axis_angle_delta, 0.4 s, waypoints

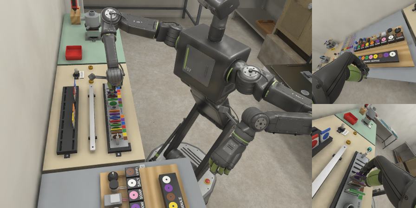R 353 -309 79, -2 -5 -100, -59 -81 5, 0, tips 14 39 124, 24 53 126, 6 55 125, -10 42 57, -21 41 52. L 382 363 206, 1 0 -100, -100 0 -1, 0, tips 15 -42 124, 24 -50 125, 6 -50 125, -10 -42 60, -22 -40 55. Base. Camera 920 558 947, -53 -51 -67, -75 66 9

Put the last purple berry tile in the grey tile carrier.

right position: -0.1 0.0 -0.9; rotation: 0.78 -0.63 0.00 7.8; gripper: 0.0; thumb: 0.1 0.5 -0.1; index: 0.0 -0.2 -0.1; middle: 0.0 -0.2 -0.1; ring: 0.0 -0.2 0.4; little: 0.0 -0.2 0.4
left position: 0.0 0.0 0.0; thumb: 0.0 -0.2 -0.1; index: -0.1 0.1 0.0; middle: 0.0 0.1 -0.1; ring: 0.0 0.0 0.0; little: 0.0 0.0 0.0
base: 0.0 0.0 0.0
